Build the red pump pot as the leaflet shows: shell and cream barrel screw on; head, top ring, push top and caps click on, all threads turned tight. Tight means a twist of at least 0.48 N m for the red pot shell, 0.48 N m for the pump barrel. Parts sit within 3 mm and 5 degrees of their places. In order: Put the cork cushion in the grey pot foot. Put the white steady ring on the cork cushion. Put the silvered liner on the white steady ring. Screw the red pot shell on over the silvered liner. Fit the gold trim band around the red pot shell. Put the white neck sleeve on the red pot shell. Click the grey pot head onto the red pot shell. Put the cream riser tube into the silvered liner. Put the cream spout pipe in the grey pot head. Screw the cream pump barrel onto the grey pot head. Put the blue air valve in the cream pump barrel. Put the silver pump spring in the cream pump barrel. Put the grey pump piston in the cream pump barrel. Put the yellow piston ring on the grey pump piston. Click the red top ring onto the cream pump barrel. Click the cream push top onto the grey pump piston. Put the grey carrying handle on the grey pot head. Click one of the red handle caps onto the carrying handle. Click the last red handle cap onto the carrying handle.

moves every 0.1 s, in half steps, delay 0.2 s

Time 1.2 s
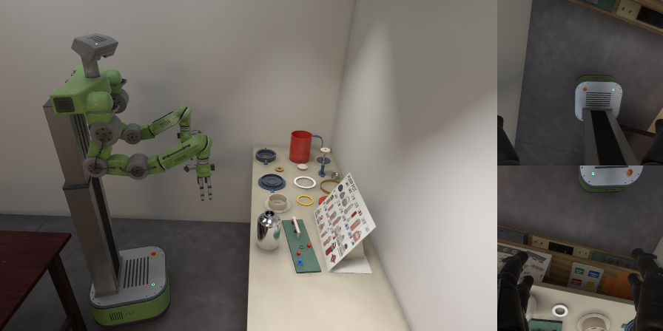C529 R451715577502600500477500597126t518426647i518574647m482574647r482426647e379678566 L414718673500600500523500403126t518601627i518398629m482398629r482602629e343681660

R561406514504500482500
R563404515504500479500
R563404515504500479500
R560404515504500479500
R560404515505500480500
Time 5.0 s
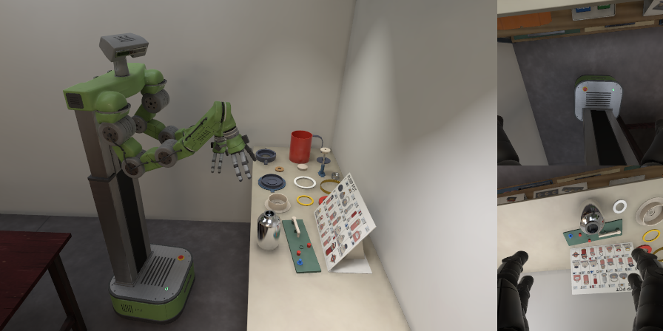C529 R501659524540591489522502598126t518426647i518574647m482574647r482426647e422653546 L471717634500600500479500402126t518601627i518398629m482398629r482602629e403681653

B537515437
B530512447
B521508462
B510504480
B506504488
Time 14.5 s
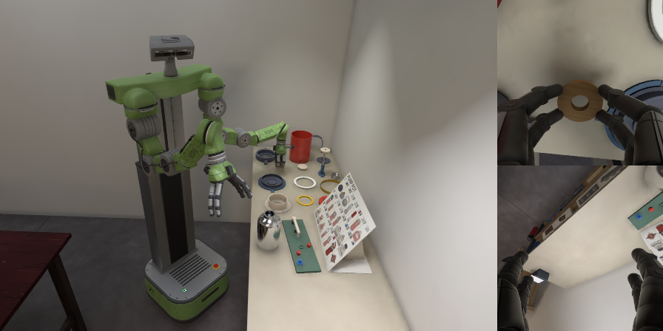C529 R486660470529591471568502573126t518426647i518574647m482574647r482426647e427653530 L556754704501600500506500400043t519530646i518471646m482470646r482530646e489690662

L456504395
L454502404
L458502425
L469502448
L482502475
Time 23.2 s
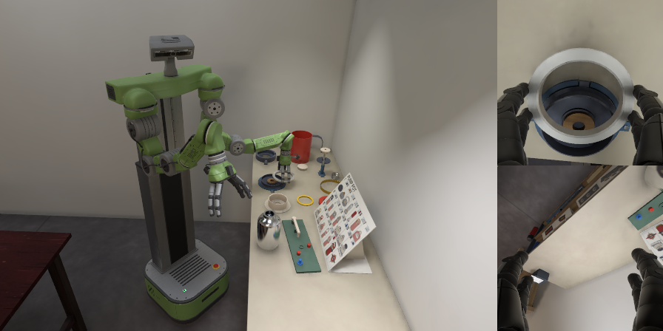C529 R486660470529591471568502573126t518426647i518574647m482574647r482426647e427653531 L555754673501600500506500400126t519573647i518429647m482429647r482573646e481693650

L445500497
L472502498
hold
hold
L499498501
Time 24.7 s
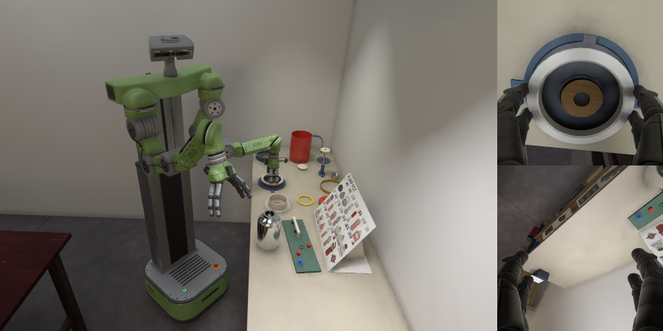C529 R486660470529591471568502573126t518426647i518574647m482574647r482426647e427653531 L543760673500600500506500400126t519573647i518429647m482429647r482573646e471696648

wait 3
Lt499484504i501525505m501525505r501471506
Lt499493502i500510503m500510503r500488504
Lt500501500i500499500m500499500r500501500
Lt500501500i500499500m500499500r500501500
Lt500502500i500499500m500498500r500501500
Lt500502499i500498499m500498499r500501499
Lt500504498i500495498m500496498r500504498
Lt500506496i500491496m500493496r500507496
Li500493496
Lt499503498r500503498
hold
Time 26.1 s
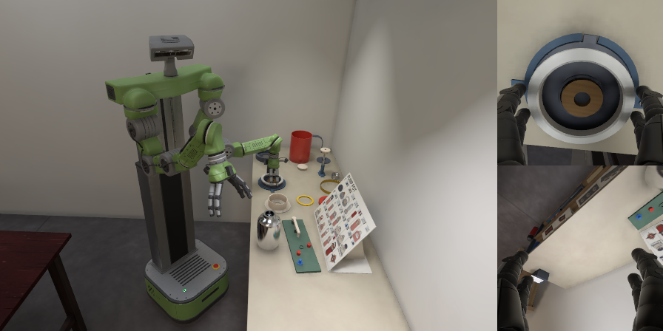C529 R486660470529591471568502573126t518426647i518574647m482574647r482426647e427653531 L543760673500600500506500400126t519580643i518421644m482422644r482580643e471696648

Lm500499499
hold
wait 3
L497480500
L497460497t500496502i500502501m500502501r500498501
L498444493t500490505i500507505m500507505r500492505
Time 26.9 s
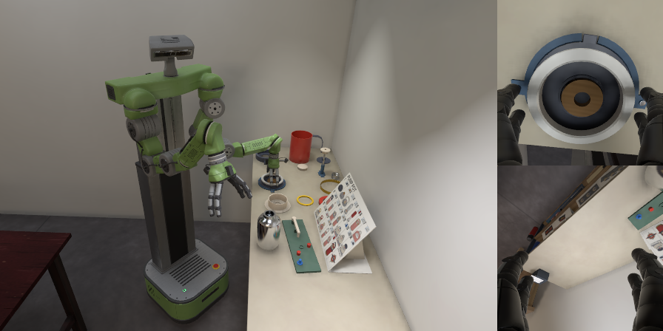C529 R486660470529591471568502573126t518426647i518574647m482574647r482426647e427653531 L543759673500600500506500400126t518582642i518418642m482418642r482582642e470696648

L501440482t500487504i500511505m500511505r500489505
L510440457i500511504m500511504r500489504
L515446432i500513501m500513501r500488501
L519450413i500512500m500512500r500488500
L519452405t500499500i500511500m500511500r500489500
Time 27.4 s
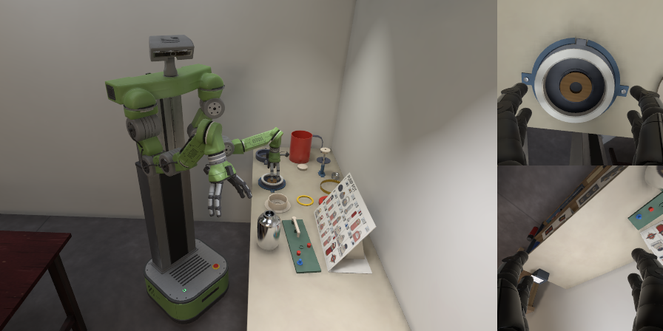C529 R486660470529591471568502573126t518426647i518574647m482574647r482426647e427653531 L545745667500600500506500400124t518569647i518429647m482429647r482571647e471691646

L520452403t500496500i500512500m500511500r500489500
L521452402t500491500i500512500m500511500r500488500
L520454403t500489500i500512500m500511500r500489500
L522454405t500489500i500512500m500511500r500489500
L522452405t500491500i500512500m500511500r500488500
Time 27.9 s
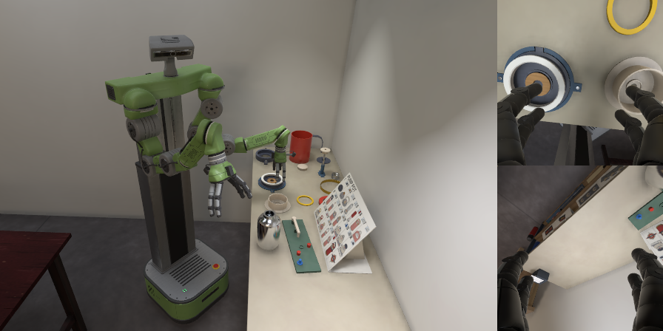C529 R486660470529591471568502573126t518426647i518574647m482574647r482426647e427653531 L550733642500600501506501400098t518562647i518448647m482447647r482553647e475686642

L520452403t500491500i500512500m500512500r500488500
L519454402t500491500i500505500m500511500r500490500
L516456402t500490500i500505500m500505500r500495500
L509460401t500490500i500503500m500504500r500497500
L503464398t500490500r500498500
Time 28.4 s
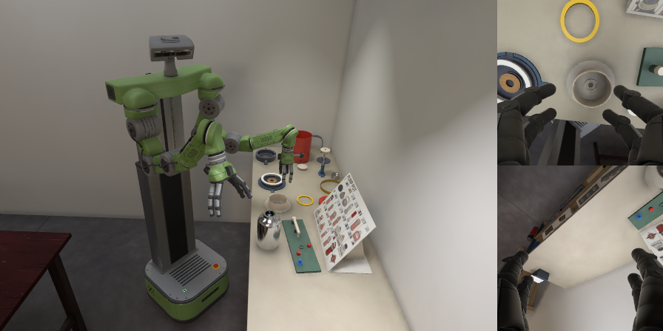C529 R486660470529591471568502573126t518426647i518574647m482574647r482426647e427653531 L556721616500600501506501400069t518547647i518462647m482463647r482537647e485679634

L493472394t500499499i500505499m500506499r500494499
Re501502499 L485478394t500494499i500514498m500513498r500486498e514478456
L475484396t500499500i500501500m500501500r500499500e509484456
L468490398t500491499i500507499m500506499r500494499
L462496398t500499501i500493501m500493501r500507501
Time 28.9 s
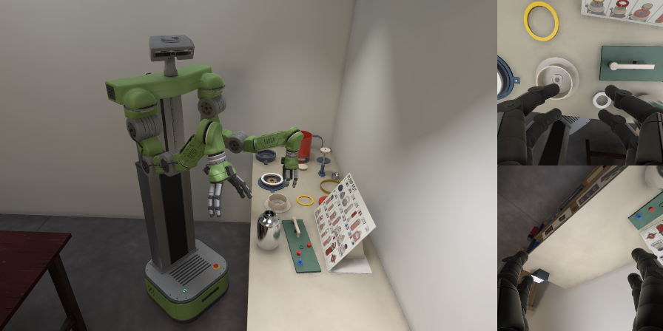C529 R486660470529591471568502573126t518426647i518574647m482574647r482426647e427653531 L555714589500600501506501400050t518537646i518471646m482472646r482528646e490673623

L459496398
L455498402t500502501
L451498404r500503500
L445498407
L442498407r500501500
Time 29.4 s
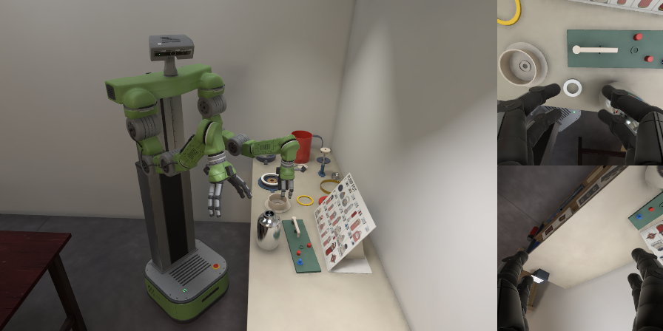C529 R486660470529591471568502573126t518426647i518574647m482574647r482426647e427653531 L545713562500600501506501400052t518535647i518466647m482466647r482533647e490673610

L441498414
L443498421
L453500442
L466498460
L483498481
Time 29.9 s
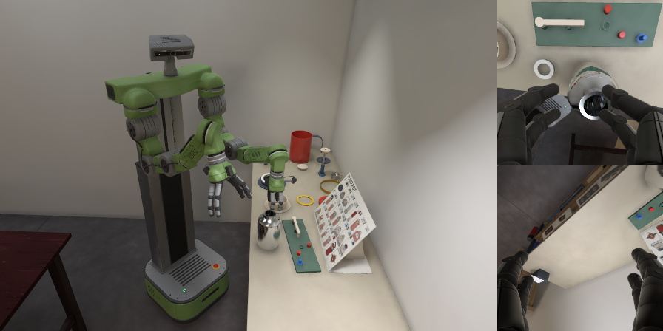C529 R486660470529591471568502573126t518426647i518574647m482574647r482426647e427653531 L530713539500600501506501400053t518535647i518466647m482466647r482534647e486673598

hold
L499500504499502501500
hold
hold
hold
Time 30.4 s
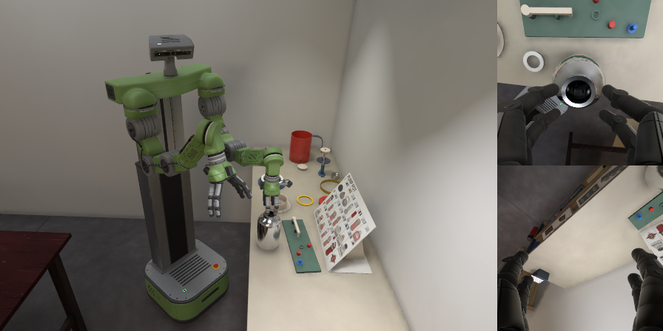C529 R486660470529591471568502573126t518426647i518574647m482574647r482426647e427653531 L527713535500600500506500400053t518535647i518466647m482466647r482534647e486673597

hold
hold
L499498504
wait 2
L500498503
hold
L500508503
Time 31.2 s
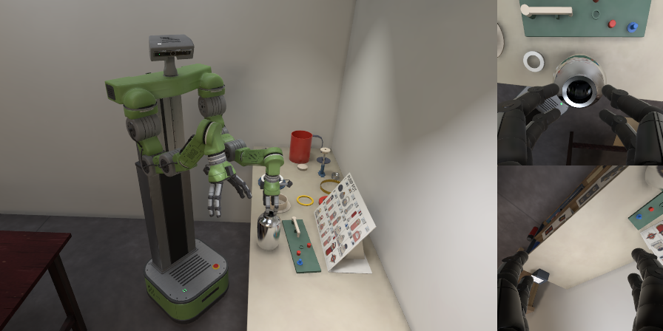C529 R486660470529591471568502573126t518426647i518574647m482574647r482426647e427653531 L527713536500600500505500400053t518535647i518466647m482466647r482534647e486673597

L500526506
L500540506
L502542504
L500530503
hold
hold
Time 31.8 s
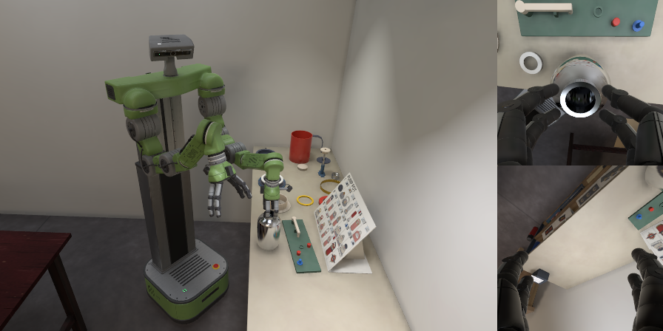C529 R486660470529591471568502573126t518426647i518574647m482574647r482426647e427653531 L527721536499600500505500400053t518535647i518466647m482466647r482534647e486678598

hold
L499500501t500494500i500505500m500505500r500495500
hold
Lt500494500i500505500m500505500r500495500
Lt500494500i500505500m500505500r500495500
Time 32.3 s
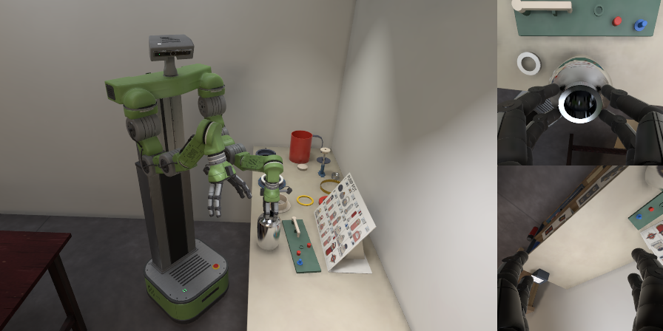C529 R486660470529591471568502573126t518426647i518574647m482574647r482426647e427653531 L527722536500600500505500400046t518531647i518468647m482469647r482532647e486678598

Lt500494500i500505500m500505500r500495500
L499498504t500499500i500501500m500501500r500499500
Lt500489497i500515496m500516496r500485496
Lt500478491i500530488m500531488r500470488
Lt500469486i500541480m500542480r500460480
Lt500471487i500539481r500461481
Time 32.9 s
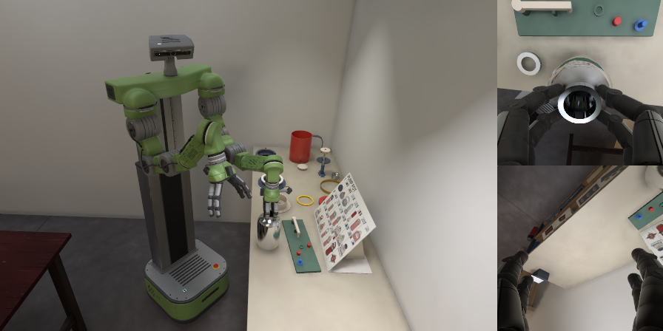C529 R486660470529591471568502573126t518426647i518574647m482574647r482426647e427653531 L527722536500600500505500400037t519526647i518473646m482472646r482527646e486678598

Lm500540481r500462482
L499498501500498497500m500539482r500462483
hold
L500498503499500499500
L500498503
hold
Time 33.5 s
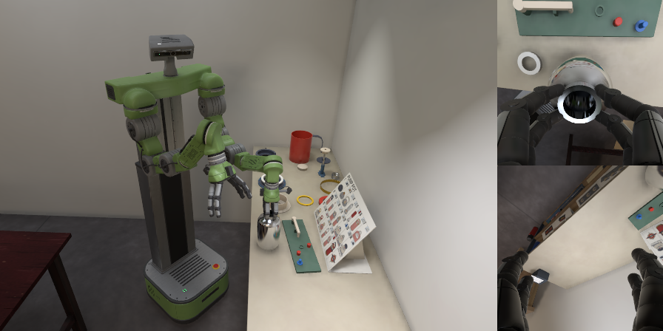C529 R486660470529591471568502573126t518426647i518574647m482574647r482426647e427653531 L527722536500600501506501400036t519525646i518473646m482472646r482526646e485678598

L499486501
L499466501
L504448507
L516438518
L535450539
